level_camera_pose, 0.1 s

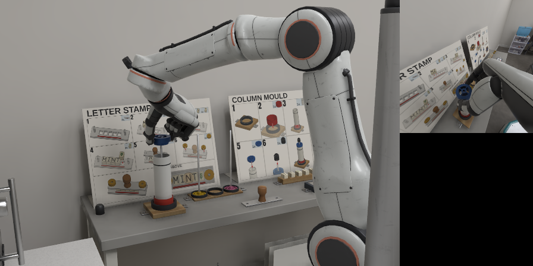R -114 291 1220, -35 82 45, 79 0 62, 31, tips 21 30 176, 21 102 178, 9 63 94, -14 59 84, -31 57 76. Camera 515, -1 23 97, 100 2 0
R472573555465582545579500562031t500500500i500500500m500500500r500500500l500500500

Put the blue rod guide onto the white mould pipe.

R472575555465582545579500562015t500505499i501495499l501500501
